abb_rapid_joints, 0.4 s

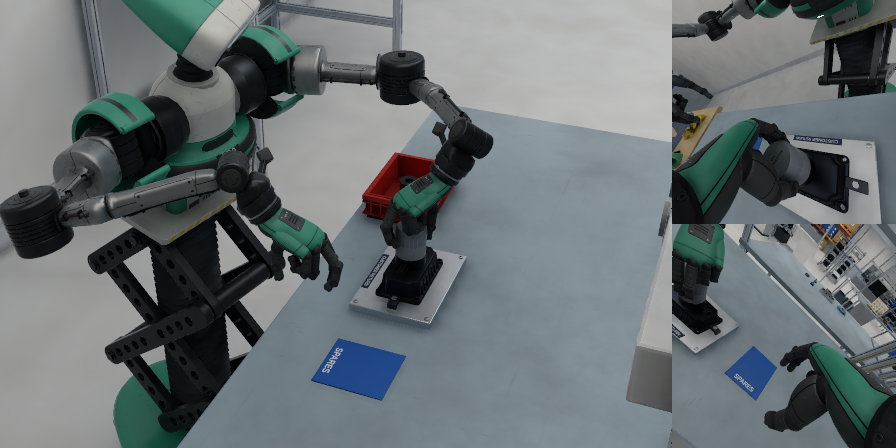R joints 112 70 -85 111 -91 70 -160, 519 -239 196, -1 0 -100, 92 40 -1, 70, tips 15 4 124, 24 90 126, 7 89 126, -10 40 66, -22 39 59. L joints 101 27 -88 66 127 -91 -85, 529 64 114, 1 0 -100, 59 81 0, 50, tips 13 -14 124, 24 -79 125, 6 -80 125, -10 -43 56, -22 -42 51. Torso joints 218. Base. Camera 1356 -1235 1151, -51 66 -55, 80 60 -2
T_ROB_R: MoveAbsJ [112.2,70.2,-85.2,111.2,-91.2,69.8,-160.2], vmax, fine, tool0;
T_ROB_R: g_MoveTo 70.1;
T_ROB_R: Set_thumb [14.9,4.2,124.5];
T_ROB_R: Set_index [24.2,89.6,125.7];
T_ROB_R: Set_middle [6.7,88.9,125.5];
T_ROB_R: Set_ring [-10.1,40.3,65.6];
T_ROB_R: Set_little [-21.7,38.7,59.3];
T_ROB_L: MoveAbsJ [101.3,26.7,-87.6,66.2,127.2,-90.8,-85.0], vmax, fine, tool0;
T_ROB_L: g_MoveTo 50.4;
T_ROB_L: Set_thumb [12.7,-14.2,124.1];
T_ROB_L: Set_index [24.5,-78.9,125.4];
T_ROB_L: Set_middle [6.4,-80.2,125.2];
T_ROB_L: Set_ring [-10.1,-43.1,55.9];
T_ROB_L: Set_little [-21.9,-41.8,50.5];
Set_torso [218.2];
Set_base [0.0,0.0,0.0];

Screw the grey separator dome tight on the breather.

T_ROB_R: MoveAbsJ [112.2,70.2,-85.2,111.2,-91.2,69.8,-160.1], vmax, fine, tool0;
T_ROB_R: g_MoveTo 70.0;
T_ROB_R: Set_thumb [15.0,4.3,124.5];
T_ROB_R: Set_index [24.2,89.8,125.7];
T_ROB_R: Set_middle [6.6,89.1,125.5];
T_ROB_R: Set_ring [-10.1,40.2,65.5];
T_ROB_R: Set_little [-21.6,39.1,59.5];
T_ROB_L: MoveAbsJ [101.5,26.8,-87.7,66.4,127.0,-90.7,-84.6], vmax, fine, tool0;
T_ROB_L: g_MoveTo 55.4;
T_ROB_L: Set_thumb [12.5,-11.2,124.2];
T_ROB_L: Set_index [24.4,-82.0,125.2];
T_ROB_L: Set_middle [6.2,-82.2,125.3];
T_ROB_L: Set_ring [-10.2,-43.4,55.7];
T_ROB_L: Set_little [-21.6,-41.8,50.5];
Set_base [0.0,0.1,0.0];
